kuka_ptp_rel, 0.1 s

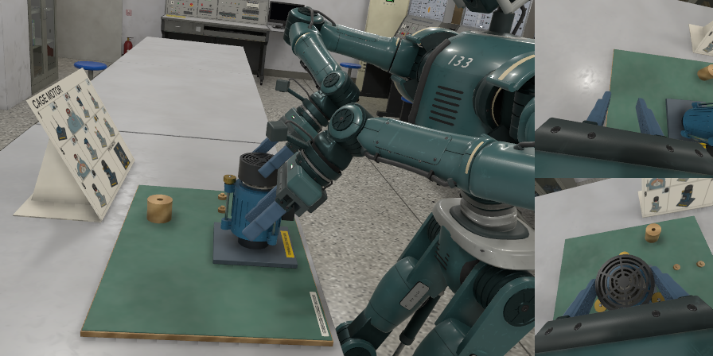R joints 100 20 -108 123 -131 82 107, 444 -24 206, 66 4 -75, 7 -100 1, 91. L joints 81 68 -89 127 -129 64 59, 481 247 197, 61 -8 -79, -14 -99 0, 44. Torso joints 428. Base. Camera 571 962 540, -13 -93 -35, -99 10 11

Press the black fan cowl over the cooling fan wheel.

R: GRIP(77.0)
